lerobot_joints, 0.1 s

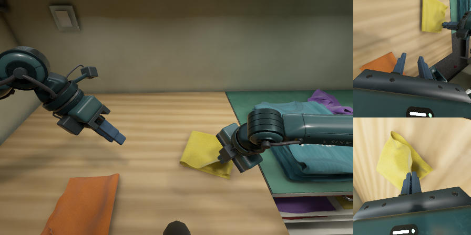R joints 88 49 -102 123 -117 66 139, 433 -139 852, 33 16 -93, -79 -48 -37, 2. L joints 88 61 -79 121 -76 72 29, 400 148 977, 8 -47 -88, -52 -77 37, 32. Torso joints 341. Base. Head 0 40. Camera 114 0 1279, 77 0 -64, 0 -100 0
{"right_j1.pos": 87.6, "right_j2.pos": 49.4, "right_j3.pos": -101.8, "right_j4.pos": 123.0, "right_j5.pos": -116.7, "right_j6.pos": 65.7, "right_j7.pos": 139.1, "right_grip.pos": 2, "left_j1.pos": 87.9, "left_j2.pos": 61.5, "left_j3.pos": -78.9, "left_j4.pos": 120.9, "left_j5.pos": -75.9, "left_j6.pos": 71.6, "left_j7.pos": 28.8, "left_grip.pos": 29, "t1.pos": 341.1, "forward.pos": 0.0, "left.pos": 0.0, "turn_left.pos": 0.0, "pan.pos": 0.0, "tilt.pos": 40.0}

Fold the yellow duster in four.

{"right_j1.pos": 85.3, "right_j2.pos": 52.8, "right_j3.pos": -102.3, "right_j4.pos": 127.2, "right_j5.pos": -123.0, "right_j6.pos": 63.6, "right_j7.pos": 143.1, "right_grip.pos": 0, "left_j1.pos": 87.9, "left_j2.pos": 61.5, "left_j3.pos": -78.9, "left_j4.pos": 120.9, "left_j5.pos": -76.0, "left_j6.pos": 71.6, "left_j7.pos": 28.8, "left_grip.pos": 29, "t1.pos": 341.1, "forward.pos": -0.2, "left.pos": -0.2, "turn_left.pos": 0.0, "pan.pos": 0.0, "tilt.pos": 39.9}
